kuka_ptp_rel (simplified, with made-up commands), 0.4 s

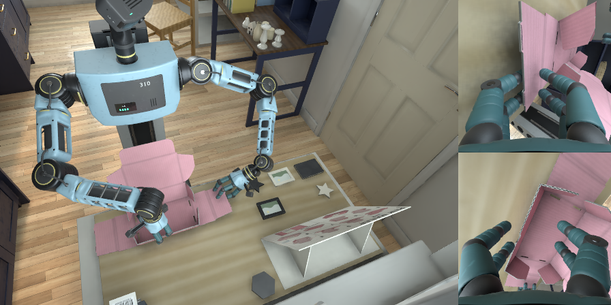R joints 64 14 -69 77 -112 102 33, 484 -42 123, -12 -2 -99, -90 -41 12, 66, tips 19 -42 131, 19 41 131, -19 41 131, -19 -41 131. L joints 28 73 -62 96 -46 53 -104, 381 230 45, 1 -81 -58, 1 -58 81, 12, tips 19 14 131, 19 -14 131, -19 -14 131, -19 14 131. Torso joints 678. Base. Camera 934 -27 1051, -57 29 -77, 36 93 8

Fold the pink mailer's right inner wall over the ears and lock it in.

R: PTP_REL {A1 1.38, A2 13.26, A3 -5.17, A4 18.60, A5 5.25, A6 -1.46, A7 -34.72}
R: GRIP(66.9)
L: PTP_REL {A1 0.02, A2 0.03, A3 0.03, A4 -0.02, A5 0.05, A6 0.07, A7 -0.01}
L: GRIP(11.7)
L: SET_index({index_x 0.0, index_y -0.2, index_z 1.1})
